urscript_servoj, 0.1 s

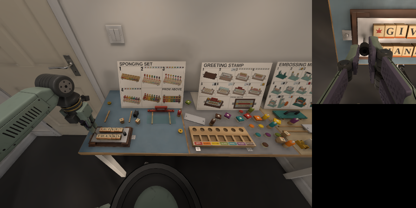R joints -108 102 79 116 75 95 -9, 508 316 99, 0 0 -100, -2 -100 0, 13. Torso joints 608. Base. Head 0 46. Camera 237 0 539, 70 0 -72, 0 -100 0
servoj([-1.8857, 1.7750, 1.3748, 2.0302, 1.3027, 1.6569, -0.1578])
rq_move(227)
set_torso([0.608])
set_base([0.000, 0.000, 0.0000])
set_head([-0.0005, 0.7991])

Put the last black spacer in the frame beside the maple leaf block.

servoj([-1.8863, 1.7692, 1.3835, 2.0354, 1.3116, 1.6503, -0.1596])
rq_move(238)
